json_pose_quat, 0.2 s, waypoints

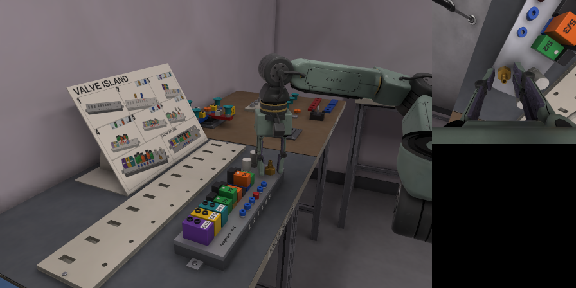R 555 -189 55, 0 -1 -100, 88 47 0, 36. Base. Camera 333 535 425, 43 -82 -38, -89 -46 -2
{"arm": {"position": [0.555, -0.189, 0.055], "rotation": [0.003, 0.513, 0.858, -0.001], "gripper": 0.036}, "base": [0.000, 0.000, 0.000]}

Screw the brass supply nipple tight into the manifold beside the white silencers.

{"arm": {"position": [0.556, -0.189, 0.055], "rotation": [0.001, 0.513, 0.858, 0.001]}}
